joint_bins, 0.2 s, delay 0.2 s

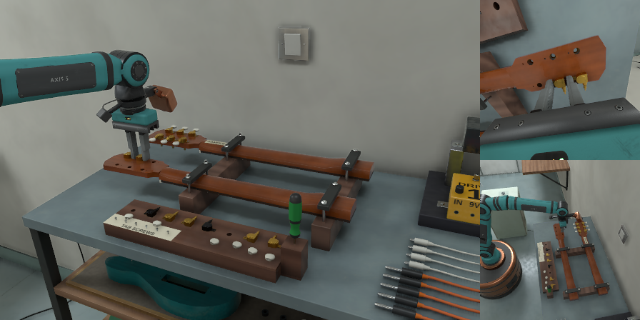R joints 14 13 84 0 83 -11, 774 -182 98, 0 0 -100, 6 100 0, 26. Base. Camera -72 -845 555, 83 37 -42, 39 -92 -4

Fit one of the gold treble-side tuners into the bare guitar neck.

129 128 127 128 130 127 60 128 128 128
